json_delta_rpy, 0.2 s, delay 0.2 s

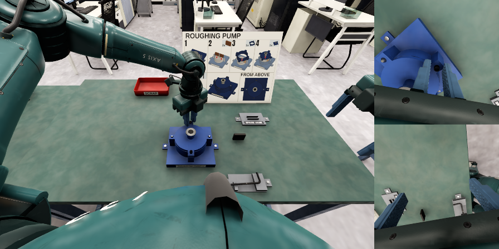R 407 -338 195, 0 0 -100, -99 -17 0, 110. L 481 67 77, -1 0 -100, 76 -65 -1, 22. Base. Head 10 49. Camera 106 13 487, 65 11 -75, 17 -99 0

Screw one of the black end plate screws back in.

{"left": {"rotation": {"roll": 0.2, "pitch": -0.1, "yaw": 18.2}, "grip": 0.00}}
